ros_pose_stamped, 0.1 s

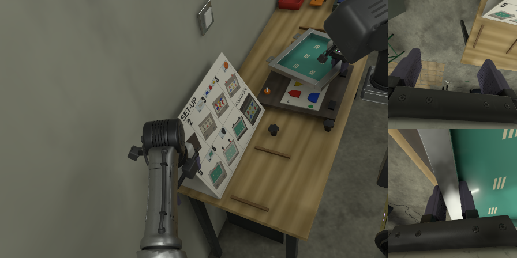R 314 -601 104, -1 0 -100, 95 -31 -1, 25. L 521 160 340, 0 0 -100, 0 -100 0, 94. Base. Camera 169 467 1041, 43 -49 -75, -87 -46 -20
right_pose: {position: {x: 0.3144, y: -0.6012, z: 0.1041}, orientation: {x: -0.810, y: -0.586, z: 0.003, w: 0.004}}
right_gripper: {position: 0.0246}
left_pose: {position: {x: 0.5206, y: 0.1604, z: 0.3404}, orientation: {x: 1.000, y: 0.000, z: 0.000, w: 0.000}}
left_gripper: {position: 0.0940}
base: {forward: 0.0000, left: 0.0000, turn_left: 0.000}

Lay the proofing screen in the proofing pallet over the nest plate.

right_pose: {position: {x: 0.3052, y: -0.5735, z: 0.1051}, orientation: {x: -0.739, y: -0.674, z: -0.001, w: 0.000}}
right_gripper: {position: 0.0123}
left_pose: {position: {x: 0.5210, y: 0.1599, z: 0.3407}, orientation: {x: 1.000, y: 0.000, z: 0.000, w: 0.000}}
base: {forward: -0.0001, left: 0.0000, turn_left: 0.000}
